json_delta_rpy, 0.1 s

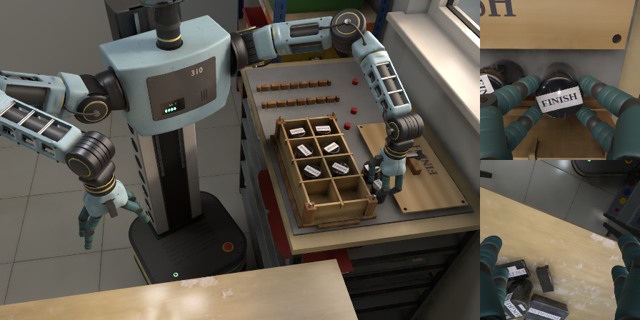R 364 -304 206, 0 0 -100, 0 100 0, 112, tips 19 -66 131, 19 66 131, -19 66 131, -19 -66 131. L 522 403 67, 0 0 -100, 92 -39 0, 37, tips 19 26 131, 19 -27 131, -19 -27 131, -19 26 131. Base. Camera 956 -366 980, -58 38 -72, 53 85 2

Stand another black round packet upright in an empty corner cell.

{"left": {"position": {"x": 0.0, "y": 0.0, "z": 7.6}, "grip": 0.17, "thumb": {"thumb_x": 0.0, "thumb_y": -1.2, "thumb_z": -0.3}, "index": {"index_x": 0.0, "index_y": 2.3, "index_z": -0.7}, "middle": {"middle_x": 0.0, "middle_y": 2.2, "middle_z": -0.5}, "ring": {"ring_x": 0.0, "ring_y": -2.2, "ring_z": -0.5}}}
